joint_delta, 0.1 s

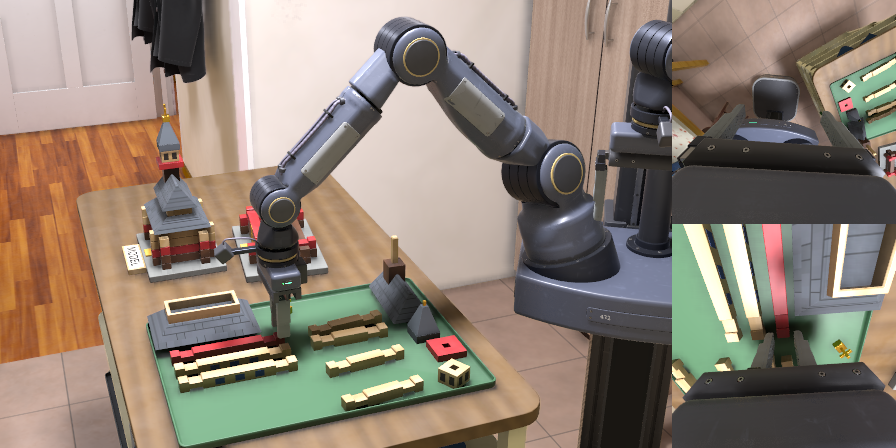R joints 43 31 -18 87 -2 46 2, 317 -602 41, 0 0 -100, -85 -53 0, 28. L joints -48 30 -1 80 -13 85 50, 373 -58 319, 0 0 -100, 0 -100 0, 110. Torso joints 578. Base. Camera 1584 -170 838, -88 -23 -42, -25 97 -1

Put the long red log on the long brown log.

R507520503501505479497500 B500500500
